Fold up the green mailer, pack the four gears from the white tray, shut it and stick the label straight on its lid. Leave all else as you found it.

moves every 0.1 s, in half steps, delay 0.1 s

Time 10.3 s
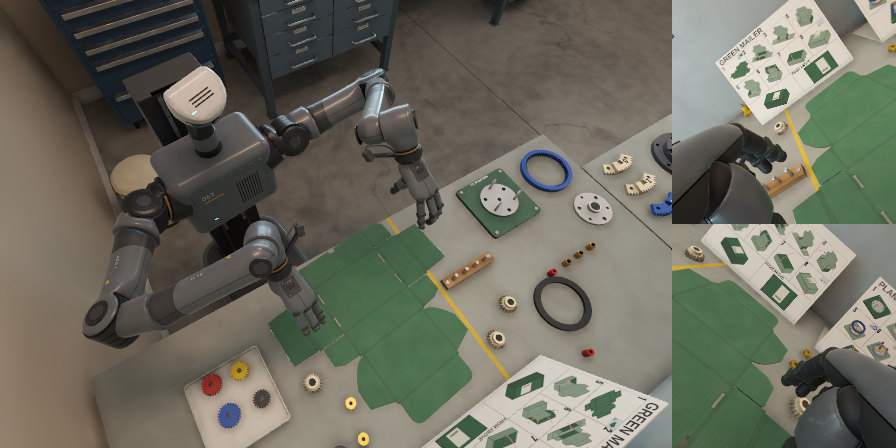C562 R485723314500600500561500421096t517487622i529606624m506607625r482607621e392695295 L550701371500600500439500579096t517513622i529394623m506393625r482393621e532697470

hold
R500498500 L500498500
R500490500e500490500 L500490500e500490500
R500480500e500480500 L500480500e500482500
R498472501e500472500 L498472501e500472500
R498466501e500464500 L498464501e500464500
R500456500e500458500 L500456500e500456500
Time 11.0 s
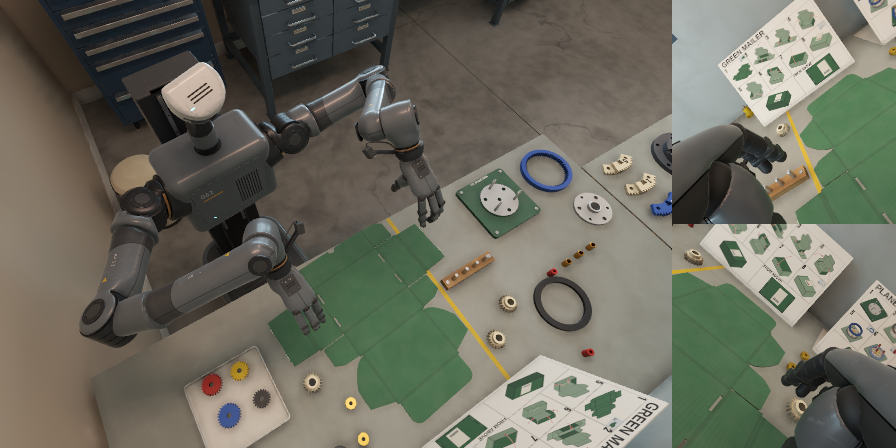C562 R485719314500600500561500421096t517487622i529606624m506607625r482607621e392691295 L550697371500600500439500579096t517513622i529394623m506393625r482393621e532693470

R500448500e503454501 L500448500e498448501
R500448500e501454502 L500448500e498448501
R500454500e500456500 L500454500e498454501
R500458500e500458500 L500460500e500460500
R500460500e500460500 L500460500e500460500
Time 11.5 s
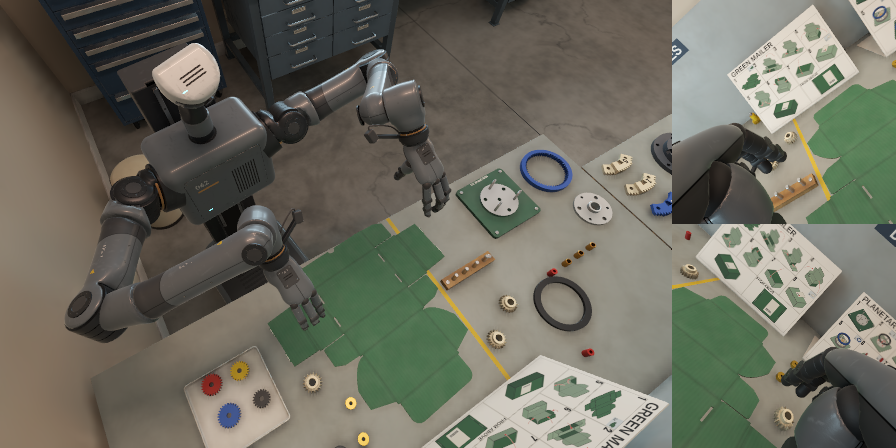C562 R485706314500600500561500421096t517487622i529606624m506607625r482607621e392679295 L550684371500600500439500579096t517513622i529394623m506393625r482393621e531680470

R500462500e500460500 L500460500e500462500
R500462500e500462500 L500462500e500462500
R498462501e500462500 L500464500e500464500
R500462500e500462500 L500462500e500462500
R500462500e500462500 L500462500e500462500
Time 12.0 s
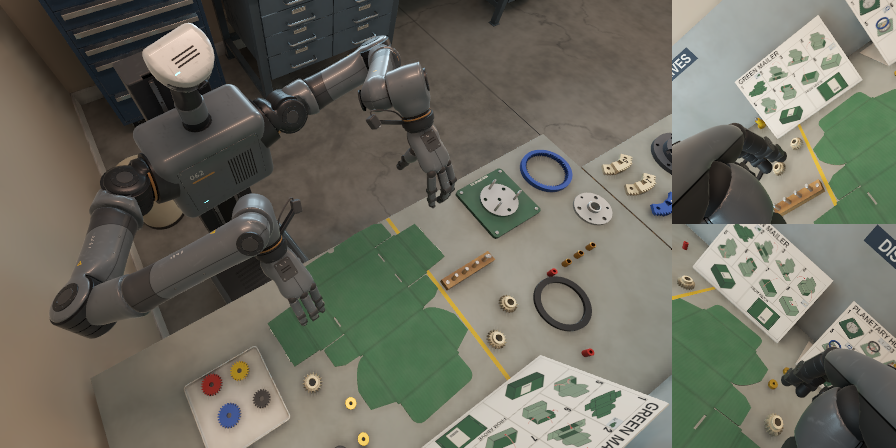C562 R485696314500600500561500421096t517487622i529606624m506607625r482607621e392668295 L550674371500600500439500579096t517513622i529394623m506393625r482393621e531670470

R500462500e500462500 L498462501e500462500
R500462500e500462500 L498462501e500462500
R500462500e500462500 L500462500e502462499
R500460500e500460500 L500460500e502460499
R500456500e500456500 L500456500e500456500
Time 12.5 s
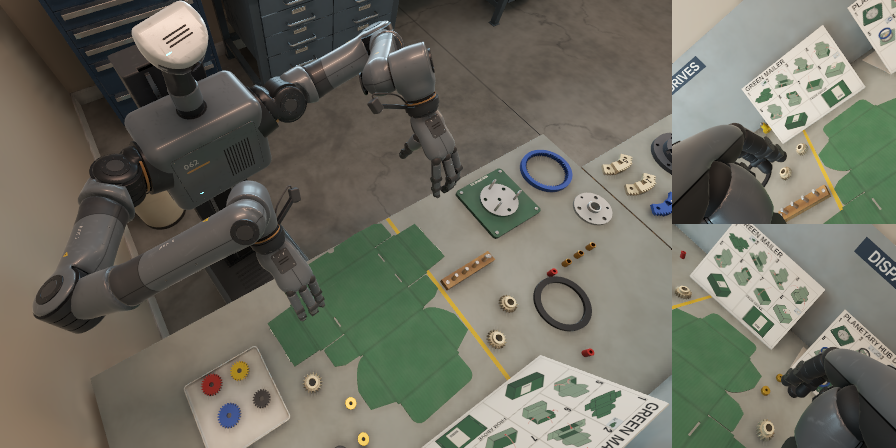C562 R486685314500600500561500421096t517487622i529606624m506607625r482607621e392658295 L550663371500600500439500579096t517513622i529394623m506393625r482393621e531659470

R498456501e500456500 L500456500e500456500
R498454501e500456500 L500454500e500454500
R500452500e500454500 L500452500e500452500
R500454500e500452500 L500452500e500454500
R500458500e500456500 L498458501e500458500
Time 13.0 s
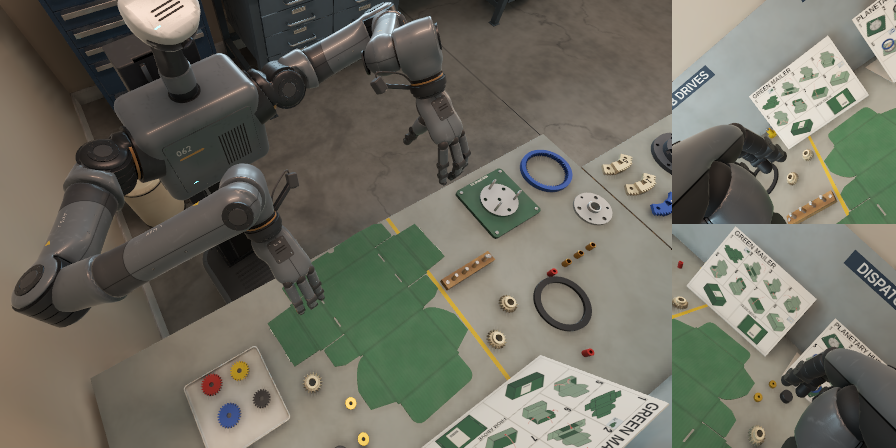C562 R486673314500600500561500421096t517487622i529606624m506607625r482607621e392646295 L550651371500600500439500579096t517513622i529394623m506393625r482393621e531647470

R500456500e500456500 L500458500e500458500
R500456500e500458500 L500458500e500458500
R500458500e500458500 L500456500e500458500
R498464501e500460500 L498462501e502464499
R498470501e497462499 L500470500e504470499
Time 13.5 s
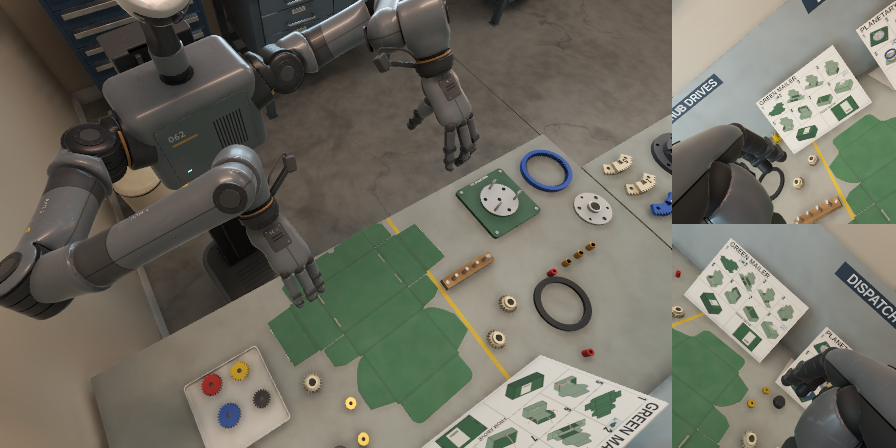C562 R486662314500600500561500421096t517487622i529606624m506607625r482607621e392634295 L550640371500600500439500579096t517513622i529394623m506393625r482393621e531636470

R500480500e500472500 L500482500
R500490500 L500490500
R500498500
hold
R500498500
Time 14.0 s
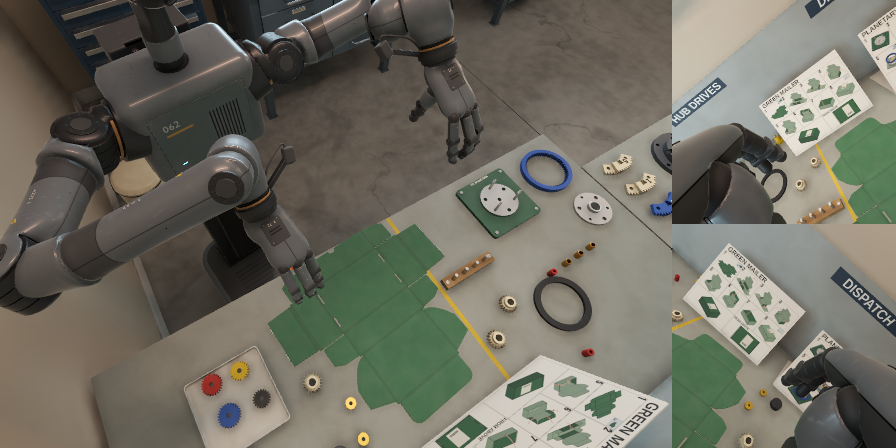C562 R485657314500600500561500421096t517487622i529606623m506607625r482607621e391629295 L550635371500600500439500579096t517513622i529394623m506393625r482393621e532631470

hold
hold
B500500495
B500500481
L499500496 B500500462
R496500495 B500500445
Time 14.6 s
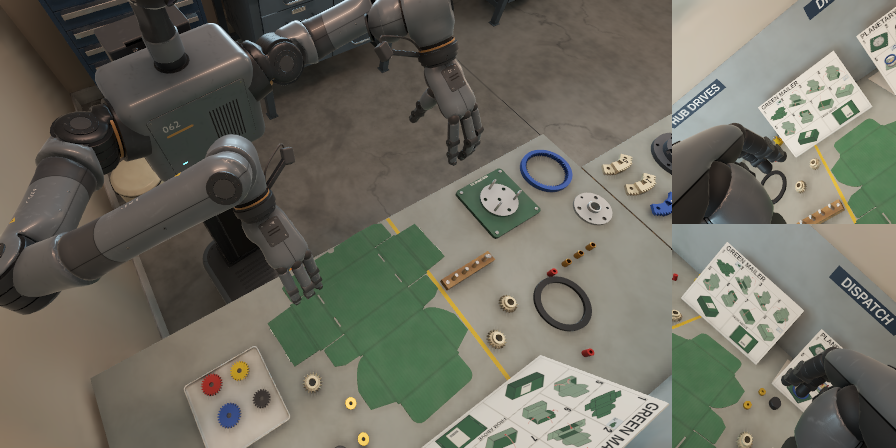C562 R484657313500600500560500420096t517487622i529606623m506607625r482607621e390629295 L550635369500600500440500580096t517513622i529394623m506393625r482393621e533631468

B500500436
L493496494 B500500434
B500500438
R500498504 L500498504 B500500448
L502500506 B500500464
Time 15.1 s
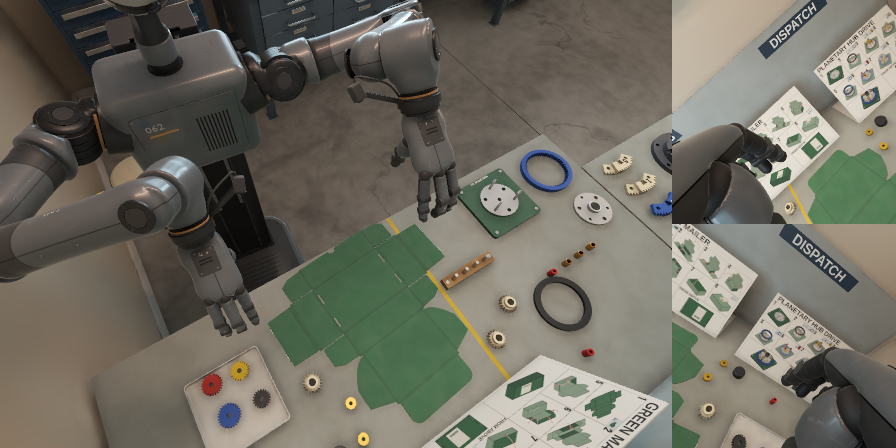C562 R458657299500600500541500409096t517487622i529606623m506607625r482607621e363629304 L535635339500600500460500591096t517513622i529394623m506393625r482393621e541630440

R503498503 L504500505 B500500483
R505500502
L505500502 B500500500
L503500503 B500500498
R500498500 B500500495
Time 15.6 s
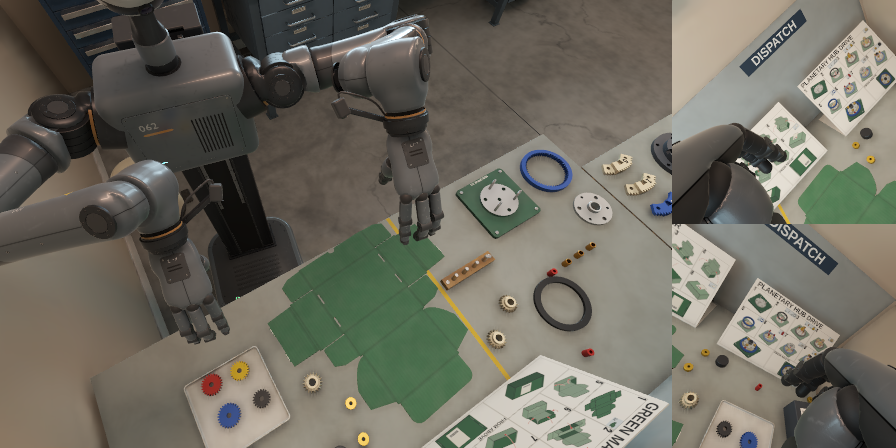C562 R450657297500600500534500406096t517487622i529606623m506607625r482607621e355629307 L530635331500600500466500594096t517513622i529394623m506393625r482393621e542631431

B500500493
B500500491
B500500490
B500500488
B500500488
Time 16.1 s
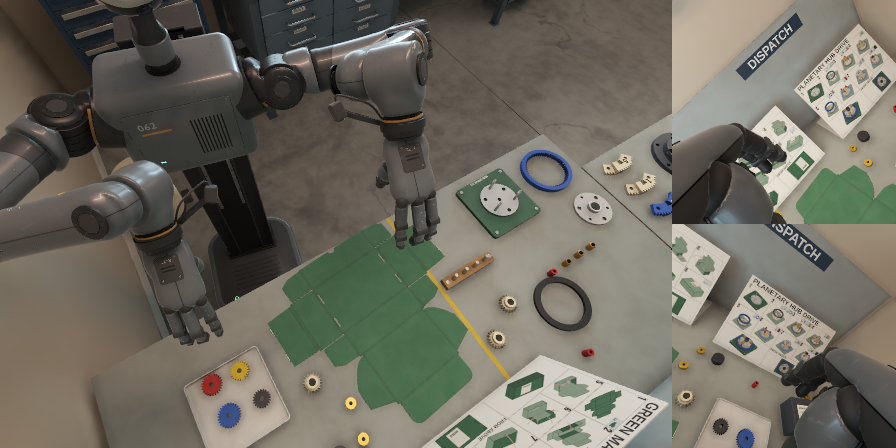C562 R448657296500600500532500405096t517487622i529606623m506607625r482607621e353629309 L527635329500600500468500595096t517513622i529394623m506393625r482393621e543631428

B500500487
B500500486
B500500485
B500500484
L500500500 B500500483
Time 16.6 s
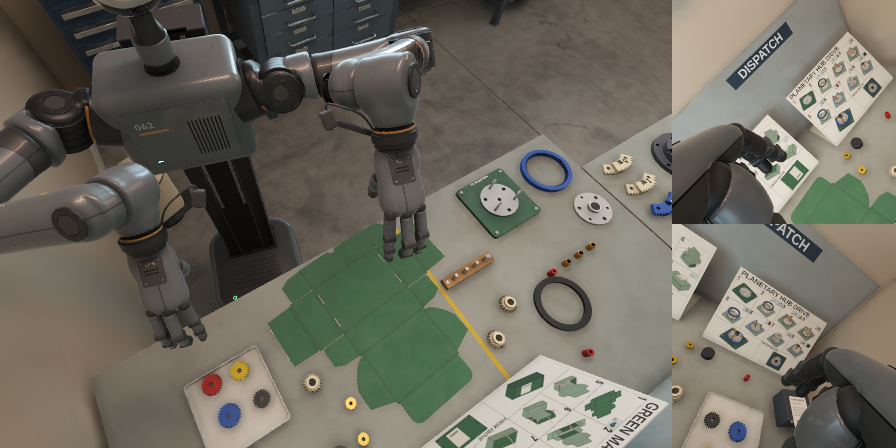C562 R442657294500600500527500404096t517487622i529606624m506607625r482607621e347629312 L523635323500600500473500596096t517513622i529394623m506393625r482393621e543631422

B500500483
B500500483
B500500483
B500500482
B500500482
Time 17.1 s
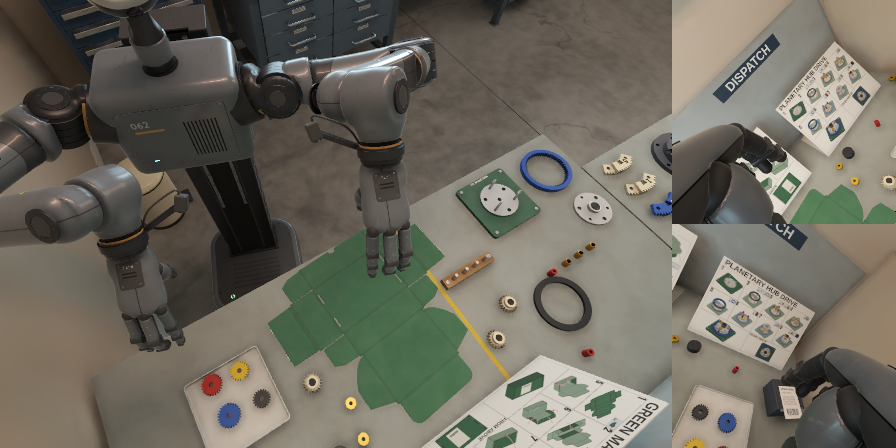C562 R434657293500600500521500402096t517487622i529606624m506607625r482607621e341629316 L517635316500600500479500598096t517513622i529394623m506393625r482393621e543631414

B500500482
B500500482
B500500482
B500500483
B500500484
